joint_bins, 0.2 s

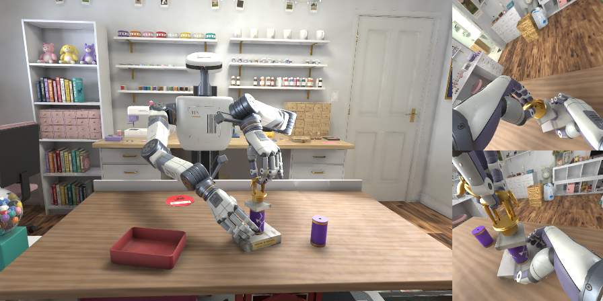R joints 64 -3 -56 40 -109 34 -148, 739 144 58, -5 74 -66, 99 11 4, 74, tips 15 2 125, 21 91 126, 4 92 125, -12 92 121, -28 94 107. L joints 89 19 -75 60 47 -88 67, 746 167 198, 1 0 -100, -87 -49 -1, 12, tips 15 -32 124, 21 -58 125, 4 -59 126, -12 -54 122, -28 -88 110. Torso joints 605. Base. Camera 1500 23 439, -98 6 -21, 6 100 2

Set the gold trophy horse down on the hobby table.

128 128 128 127 129 128 127 197 128 128 128 128 128 128 128 128 128 128 128 128 128 128 128 131 112 127 105 120 111 154 0 128 128 128 128 128 128 128 128 128 128 128 128 128 128 128 128 128 128 128
